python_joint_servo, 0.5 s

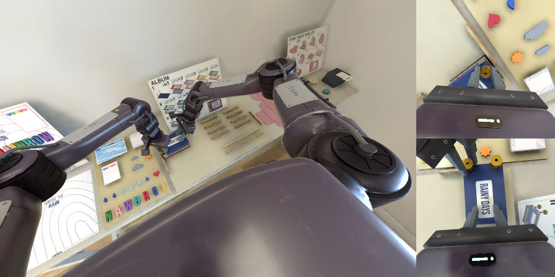R joints 79 37 -109 77 -43 19 43, 540 -112 70, 0 50 -86, 100 0 0, 34. L joints 76 6 -96 64 -77 -10 105, 508 -3 75, 0 0 -100, 68 74 0, 24. Torso joints 804. Base. Head -31 58. Camera 115 -37 700, 45 -27 -85, -51 -86 0
right.servo_j([1.380, 0.648, -1.895, 1.343, -0.750, 0.337, 0.757])
right.gripper.move(0.034)
left.servo_j([1.319, 0.098, -1.682, 1.116, -1.340, -0.168, 1.841])
left.gripper.move(0.024)
torso.move(0.804)
base.move(0.000, 0.000, 0.000)
head.move(-0.537, 1.012)

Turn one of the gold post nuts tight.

right.servo_j([1.377, 0.646, -1.898, 1.339, -0.750, 0.335, 0.757])
left.servo_j([1.453, 0.067, -1.909, 1.168, -1.209, 0.018, 0.805])
left.gripper.move(0.000)
torso.move(0.803)
